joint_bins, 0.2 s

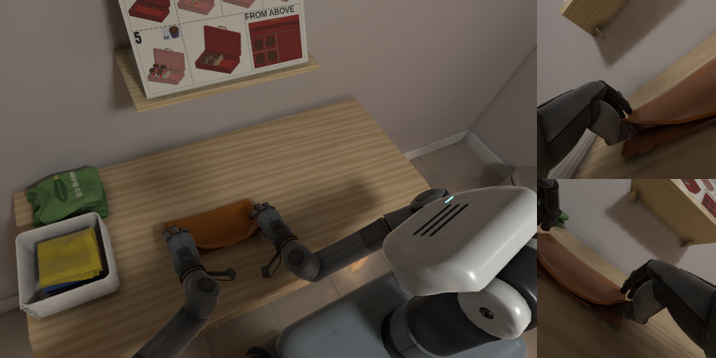R joints 34 43 -93 99 -43 -72 121, 498 -63 808, 56 3 -82, 82 1 57, 20, tips 17 29 123, 25 65 124, 6 65 124, -14 65 121. L joints 15 50 -69 98 -52 -56 116, 528 158 810, 57 2 -82, -82 -2 -57, 23, tips 17 -27 124, 25 -67 125, 6 -67 124, -14 -67 121. Torso joints 707. Base. Camera 66 227 1757, 48 -34 -81, -46 -88 10

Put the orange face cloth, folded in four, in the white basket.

127 129 128 131 127 126 127 71 128 127 128 128 129 128 128 129 128 128 129 128 126 130 128 132 127 126 127 75 128 130 128 128 127 128 128 126 128 128 127 128 128 128 128 128
